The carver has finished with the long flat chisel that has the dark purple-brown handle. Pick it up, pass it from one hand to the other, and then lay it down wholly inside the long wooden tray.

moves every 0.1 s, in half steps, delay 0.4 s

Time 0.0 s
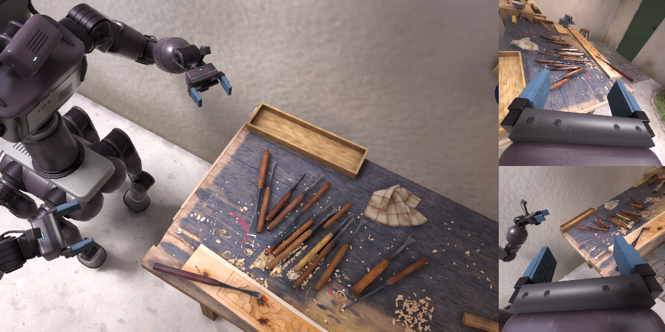C559 R403763358588507547546513412094e287801338 L477778473552507415415495448094e403822565

hold
R500504500 L500504500
Re498496508 Le491492500
Re495492516 L500504500e484482500
Re495486524 Le479474500
R500502500e495486524 L498502501e477472499
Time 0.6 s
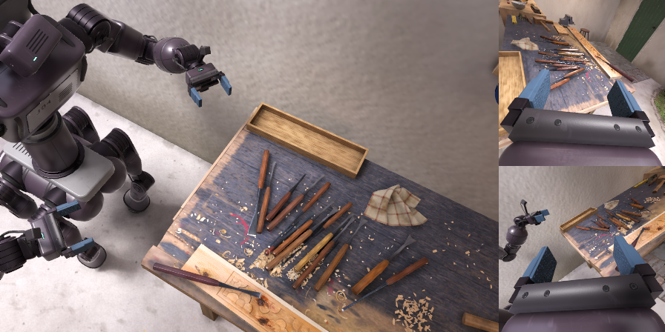C559 R403764358588507547546513412094e287801339 L477778473552507415415495448094e403822565

R502502499e496486521 L502500499e481474499
R502500499e497490515 L500500500e487480501
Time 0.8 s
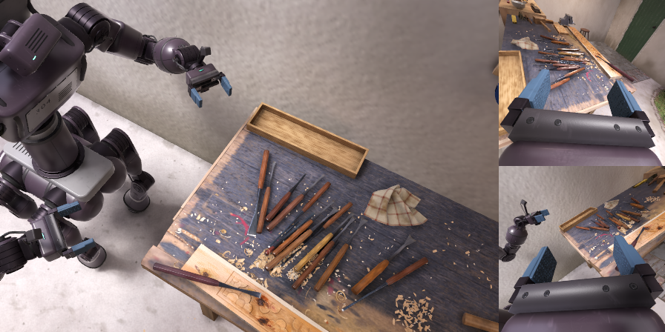C559 R403763358588507548547512412094e286800340 L477778473552507415415495448094e402820566

Re498494508 Le494488501
hold
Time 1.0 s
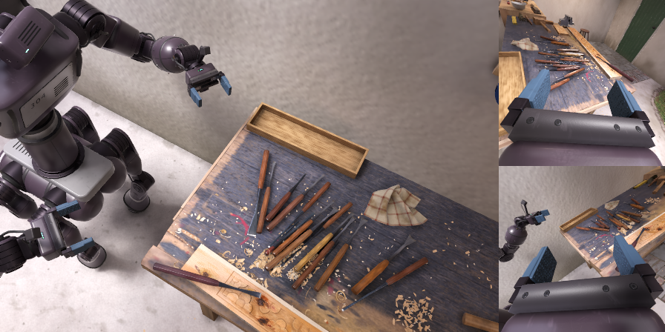C559 R403763358588507548547513412094e286799343 L477778473552507415415495448094e399817566

L502500499
hold
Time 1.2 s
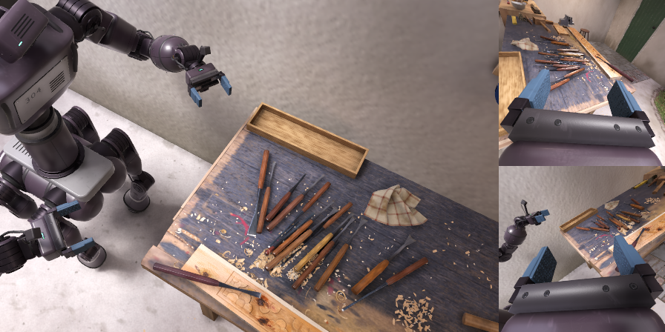C559 R403763358588507548546513412094e286797345 L477778473552507415415495448094e398815566

hold
R500500500 L500500496
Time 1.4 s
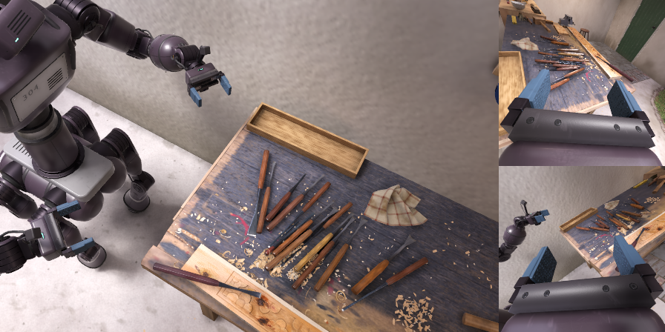C559 R403764358588507548546513412094e286797345 L477778473552507415415495448094e398814566

R509512500498504505500 L502502478
R521526497497510511500 L502504455
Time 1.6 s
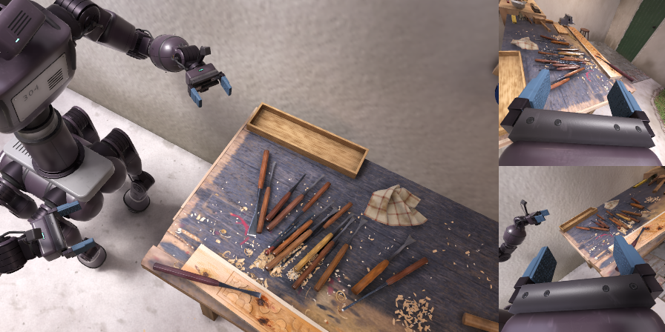C559 R403764358588507547546513412094e286797345 L477778473552507415415495448094e398814566

R536540495494516517500 L506504425
R545552495493520525500 L508508406502502499500
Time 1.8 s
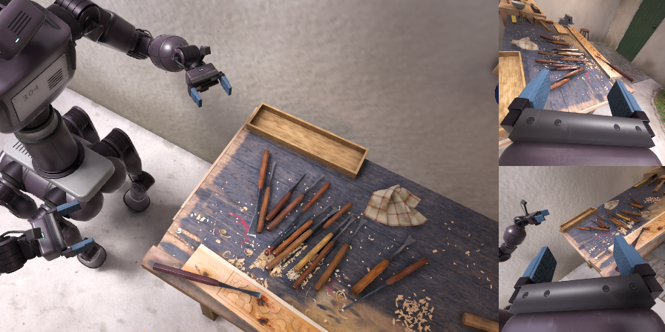C559 R403763358588507547546513412094e286797345 L477778473552507415415495448094e398814565

R551558492494522526500 L508508397505506497500
R552560491492524527500 L505510403510512497500
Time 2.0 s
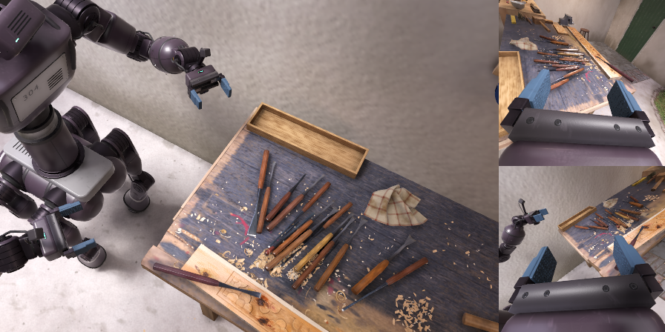C559 R405766358589511544543514411094e286796343 L478779468552507415415495448094e399817561

R553560493491524528500 L501508421517520493500
R552560494492524527500 L500508440523524492500
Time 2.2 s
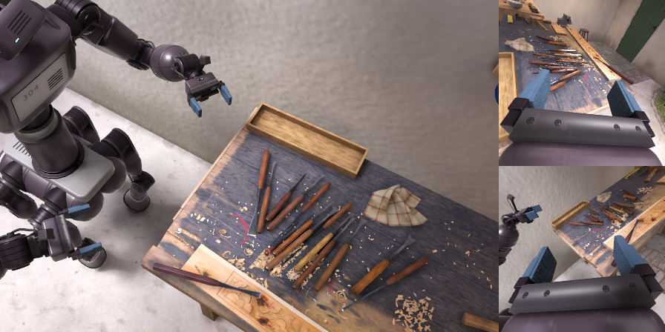C559 R410772357590520538535515408094e288792340 L478779458552507415415495448094e402820551

R552560494492526527500 L500508452525526491500
R551560492491526528500 L498508453526528490500
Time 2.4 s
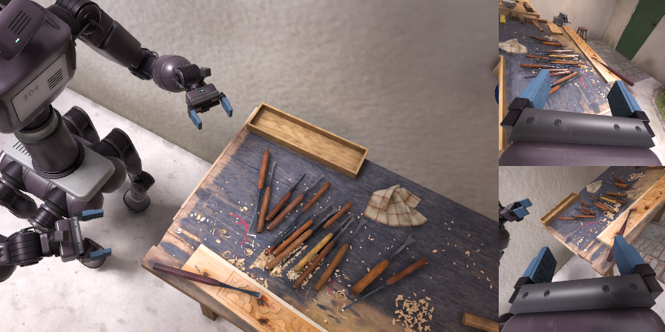C559 R416778356591530529526516405094e292791337 L479781448548509413413498451094e407821543

R551560492491524528500 L498508453526530490500
R552560494492524527500 L498508453525528491500
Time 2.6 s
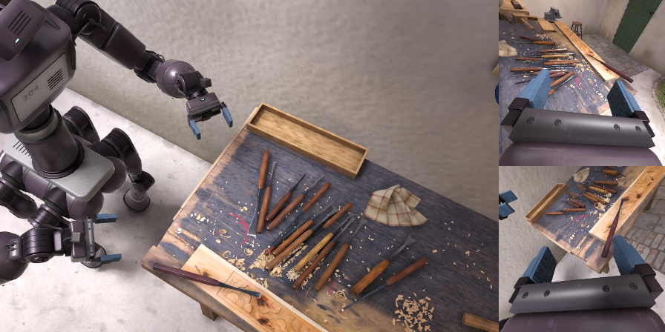C559 R421785355589540521516516402094e299793337 L479781441541515410409505459094e415818542

R549560493492524527500 L498508453525528491500
R549560493492524527500 L500508452524528489500
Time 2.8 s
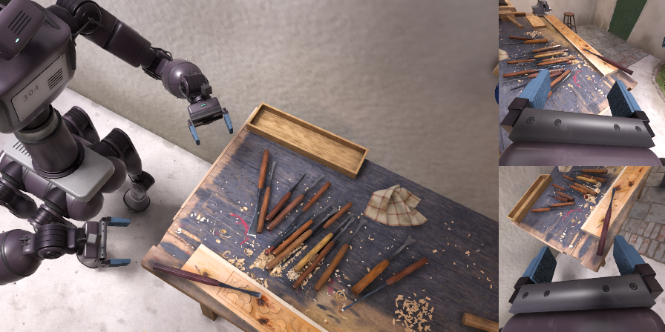C559 R427792354586550511505514401094e306796339 L478782436533522408406512469094e423814542

R547558494492524527500 L501508453524528489500
R545554495492522526500 L499508454525528491500
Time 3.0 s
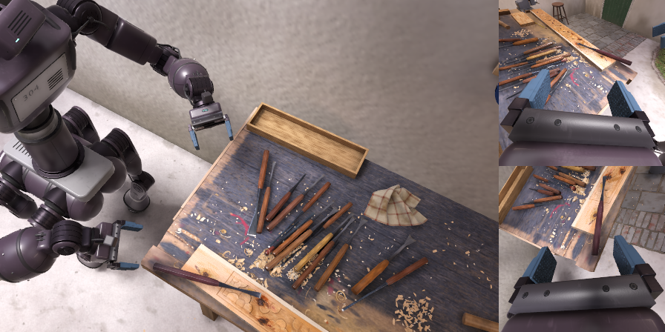C559 R434800353579561500492511401094e314799341 L478784429522531408403519483094e431809541

R536542495493518520500 L499508454525528491500
R525532495495512516500 L499508454526528490500
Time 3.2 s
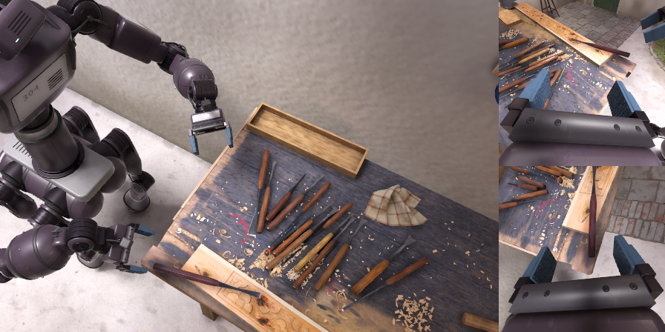C559 R437805352574567494485508401094e322801343 L478784425516537408403523492094e438804539

R512516498498506508500 L500508456526528490500
L500506456525528491500
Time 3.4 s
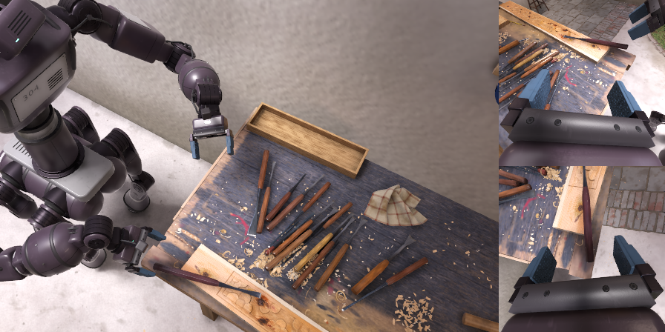C559 R443812352565575485475502403094e330801345 L478785419506546412404528508094e444799535

L499508457525526491500
L500508459522524490500
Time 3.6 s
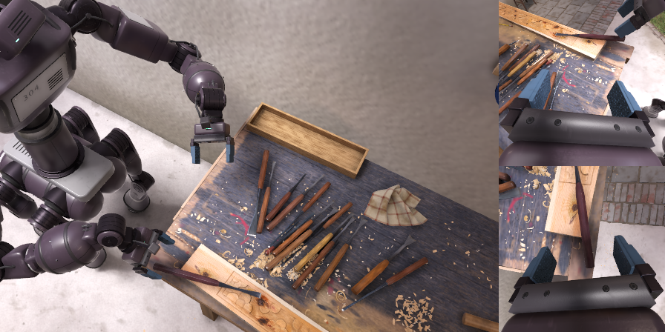C559 R445815351561577482472500404094e335802346 L478786415501553415406530517094e449795529

L501506465518520492500
L500504475513516495500
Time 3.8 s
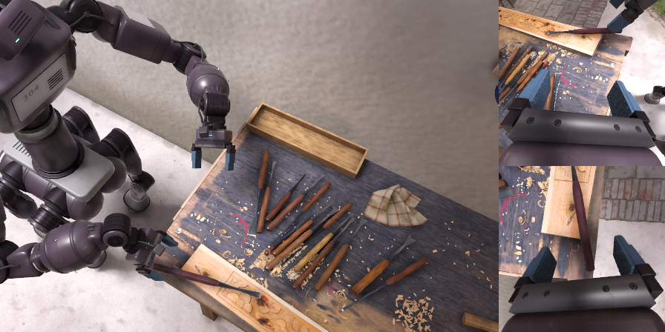C559 R446815351560578481471500404094e336802347 L478787411494560420410531530094e454790524

R500500500 L500500488507508496500
hold
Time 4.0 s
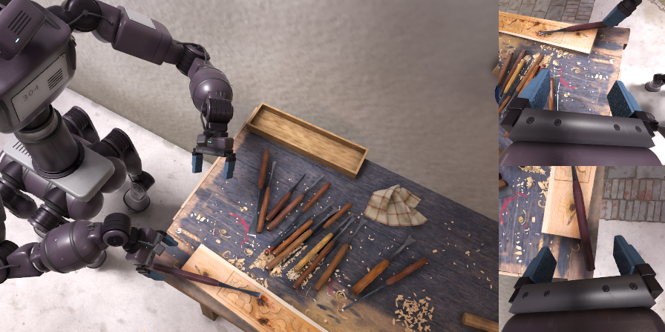C559 R446815351560578481471500404094e336802346 L478788406490567426414531540094e457786518

L501500502500500500500
L500500500
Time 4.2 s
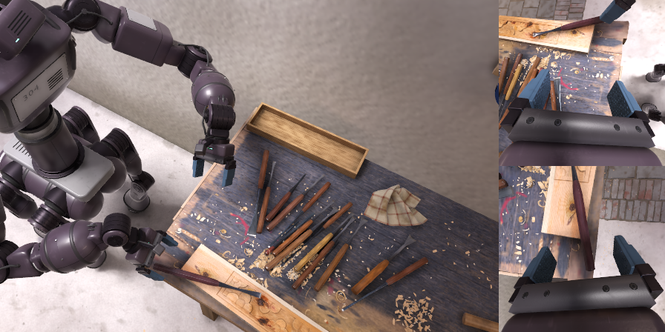C559 R446815351560578481471500404094e336802346 L478788403487571431417531547094e458783513

R500504500500500500460
R503520498500500500460
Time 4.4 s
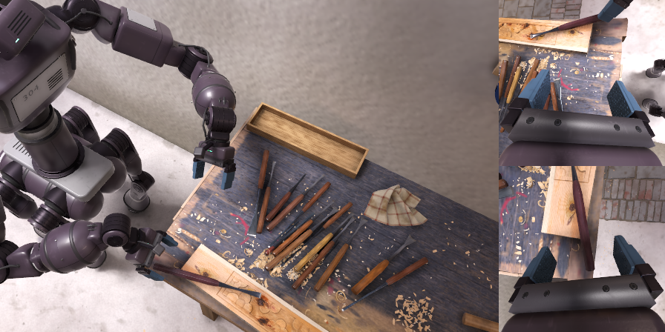C559 R446815351560578481471500404094e336802346 L478788403487572431418531548094e459783512

R506540494501498502460
R508554493501496502467
R506556494
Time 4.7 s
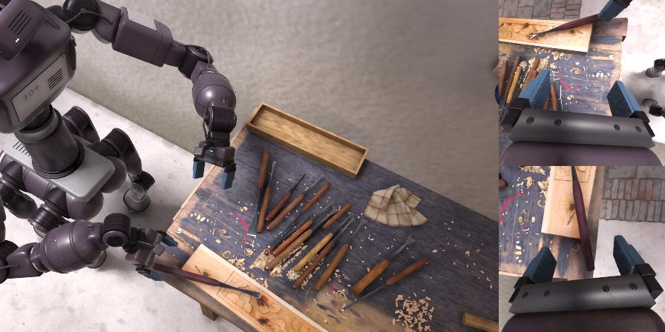C559 R446815351560578481471500404094e336802347 L478789403487572431418531548094e459783512

R502546496
R501532497499498498460
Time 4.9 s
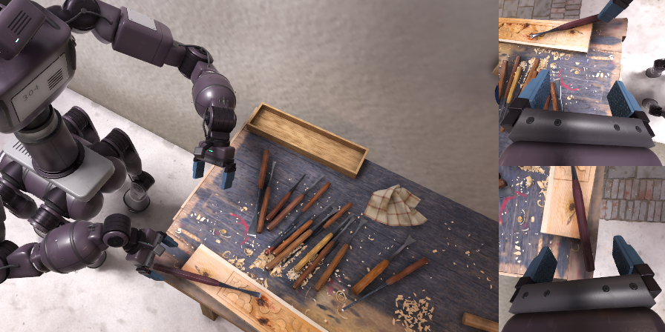C559 R446819351560578482471500404070e335802347 L478788403487572431418531548094e459783512

R502518499499498498460
R500508500500500500462
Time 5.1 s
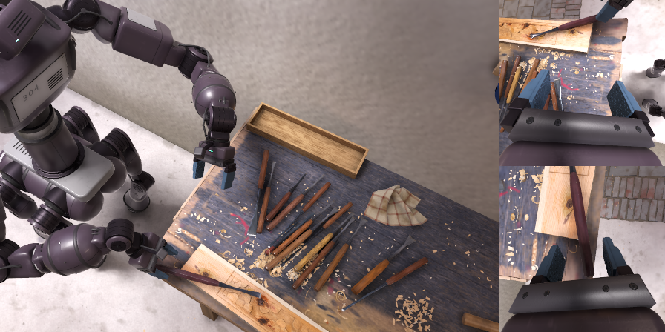C559 R447824350560578483472500404054e335804348 L478789403487572431418531548094e459783512

hold
hold
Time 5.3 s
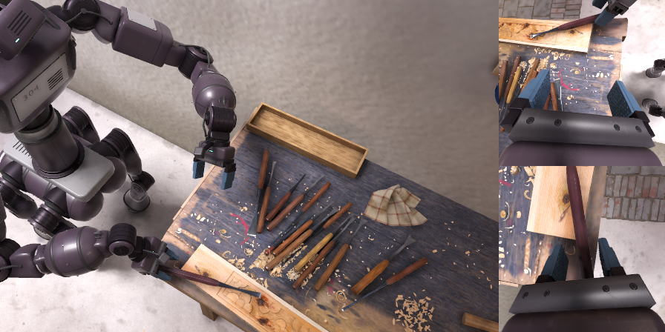C559 R447828350560578483473500404045e334805349 L478788403487572431418531548094e459783512

R500482500
R500462500500498500500
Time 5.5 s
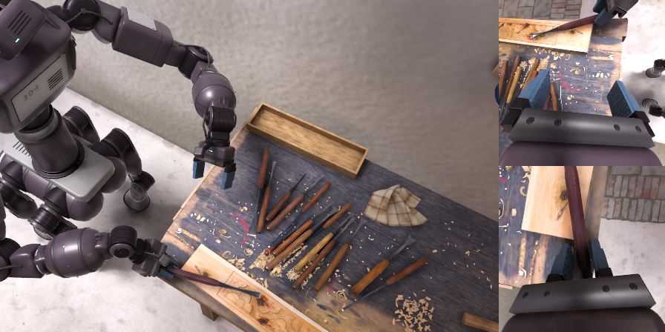C559 R447830350561578483473500404021e334805350 L478788403487572431418531548094e459783512

R504448502497488499500
R504450507494474497500
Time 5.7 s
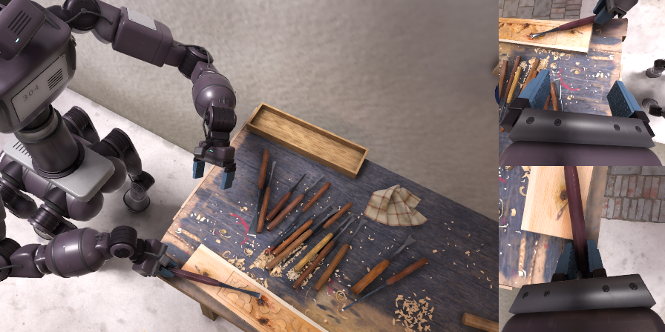C559 R447830350561578483473500404021e334805350 L478788403487572431418531548094e459783512

R505456509491466496500
R507462512491464496500
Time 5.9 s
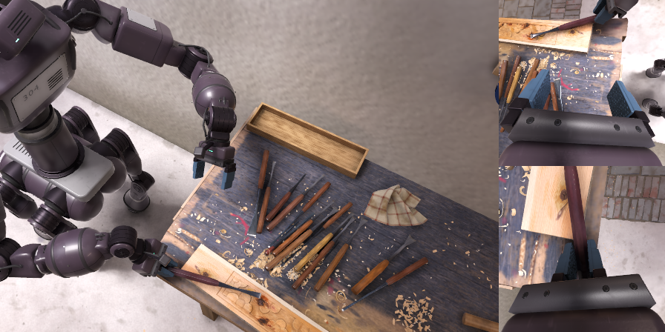C559 R447828350560578483473500404021e335804348 L478789403487572431418531548094e459783512

R510468513491464496500
R512468514491464496500
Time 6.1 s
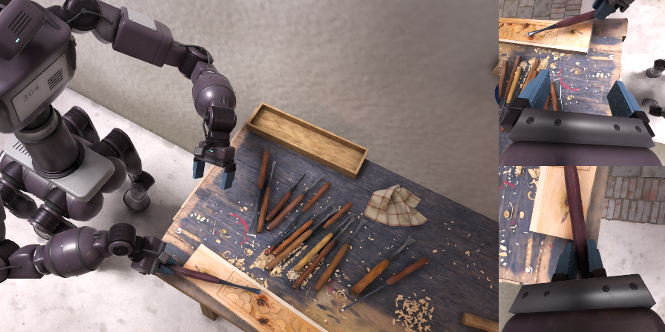C559 R447822350561578486479499402021e335801345 L478788403487572431418531548094e459783512

R514472517491462496500
R516472521492462493500
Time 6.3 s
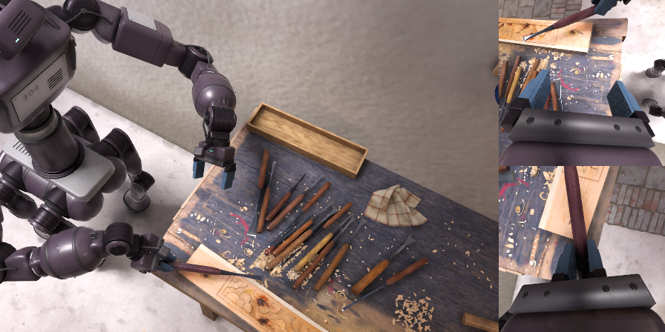C559 R448818351564576492492496400021e335797342 L478788403487572431418531548094e459783512

R516476523493464495500
R517476522491464496500
